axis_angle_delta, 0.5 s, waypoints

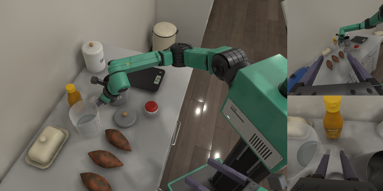R 489 -480 79, 42 -39 -82, -71 -70 -3, 32. L 349 52 371, 31 -89 -33, -93 -22 -29, 80. Camera 559 168 920, -27 -56 -79, -90 43 0

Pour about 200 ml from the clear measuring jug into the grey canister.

right position: 0.6 -0.6 -1.3; rotation: -0.33 -0.87 0.38 0.3
left position: -0.1 0.0 0.0; rotation: -0.70 -0.64 -0.32 0.1
